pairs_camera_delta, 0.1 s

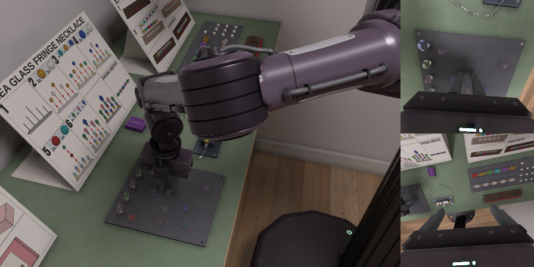R 7 -406 963, 0 73 68, 35 -64 68, 110. L -76 128 886, -1 73 68, 97 18 -18, 21. Camera 724, 1 -73 -68

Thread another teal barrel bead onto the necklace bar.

R: position x=+0 y=+0 z=+0 rotation rx=-0.1 ry=+0.1 rz=+0.1 | L: position x=+1 y=+7 z=+6 rotation rx=+0.0 ry=-0.1 rz=-0.1
